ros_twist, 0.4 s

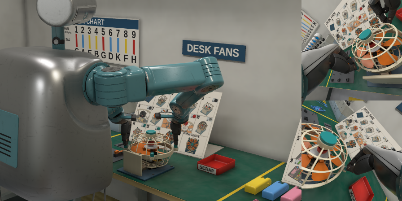R 558 -61 912, 7 5 -100, 76 64 9, 0, tips 14 41 124, 17 50 125, 6 44 69. L 417 77 912, 8 3 -100, -88 -47 -9, 0, tips 14 -42 124, 17 -51 125, 6 -43 68. Base. Camera -754 -1112 1478, 72 65 -23, 67 -74 1

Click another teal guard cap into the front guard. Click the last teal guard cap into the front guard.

right_twist: {linear: {x: 0.001, y: 0.000, z: 0.037}, angular: {x: 0.00, y: 0.00, z: 0.00}}
right_gripper: {position: 0.000}
right_thumb: {thumb_x: 0.003, thumb_y: 0.014, thumb_z: -0.004}
right_index: {index_x: 0.003, index_y: -0.016, index_z: -0.006}
right_middle: {middle_x: 0.000, middle_y: 0.000, middle_z: -0.004}
left_twist: {linear: {x: -0.002, y: -0.002, z: 0.035}, angular: {x: 0.00, y: 0.00, z: 0.00}}
left_gripper: {position: 0.000}
left_thumb: {thumb_x: -0.001, thumb_y: -0.007, thumb_z: -0.002}
left_index: {index_x: 0.000, index_y: 0.006, index_z: -0.001}
left_middle: {middle_x: 0.000, middle_y: 0.000, middle_z: 0.005}
cmd_vel: {linear: {x: 0.000, y: 0.000}, angular: {z: 0.000}}
